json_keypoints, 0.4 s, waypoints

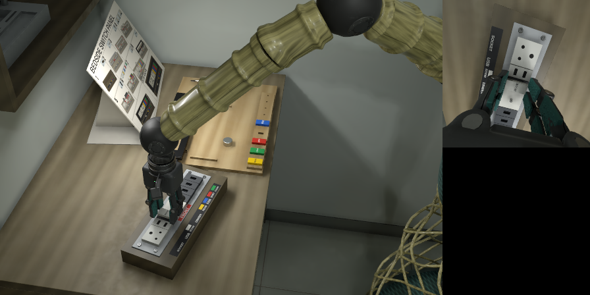R 837 -262 865, 0 1 -100, 71 -71 0, 41. Base. Camera 1052 649 1868, -28 -70 -65, -93 36 0
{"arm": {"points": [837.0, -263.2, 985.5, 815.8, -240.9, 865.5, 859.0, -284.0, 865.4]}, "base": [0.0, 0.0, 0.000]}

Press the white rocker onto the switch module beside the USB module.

{"arm": {"points": [836.9, -263.2, 981.5, 829.8, -254.9, 861.5, 844.9, -270.0, 861.4]}, "base": [-0.1, 0.1, 0.000]}
